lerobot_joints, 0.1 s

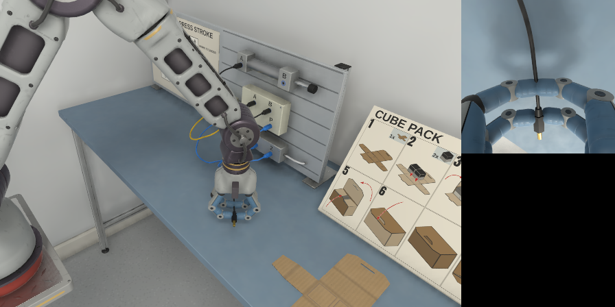R joints 26 29 114 4 35 14, 767 -215 40, 5 2 -100, 72 -69 2, 0, tips 18 -5 129, 18 4 129, -18 11 129, -18 -10 127. Torso joints 334. Base. Camera 333 -640 635, 57 59 -57, 74 -67 5
{"j1.pos": 26.2, "j2.pos": 28.8, "j3.pos": 114.1, "j4.pos": 4.4, "j5.pos": 35.0, "j6.pos": 14.1, "grip.pos": 0, "thumb_x.pos": 18.3, "thumb_y.pos": -5.5, "thumb_z.pos": 128.9, "index_x.pos": 18.4, "index_y.pos": 3.5, "index_z.pos": 128.9, "middle_x.pos": -18.4, "middle_y.pos": 10.8, "middle_z.pos": 128.9, "ring_x.pos": -18.4, "ring_y.pos": -10.4, "ring_z.pos": 126.6, "t1.pos": 334.2, "forward.pos": 0.0, "left.pos": 0.0, "turn_left.pos": 0.0}

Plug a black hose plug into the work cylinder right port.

{"j1.pos": 26.2, "j2.pos": 23.8, "j3.pos": 112.1, "j4.pos": 3.7, "j5.pos": 42.0, "j6.pos": 14.9, "grip.pos": 0, "thumb_x.pos": 18.4, "thumb_y.pos": 14.4, "thumb_z.pos": 112.2, "index_x.pos": 18.4, "index_y.pos": -26.1, "index_z.pos": 101.1, "middle_x.pos": -18.4, "middle_y.pos": -19.1, "middle_z.pos": 103.9, "ring_x.pos": -18.4, "ring_y.pos": 17.6, "ring_z.pos": 106.6, "t1.pos": 334.3, "forward.pos": 0.2, "left.pos": 0.0, "turn_left.pos": 0.0}
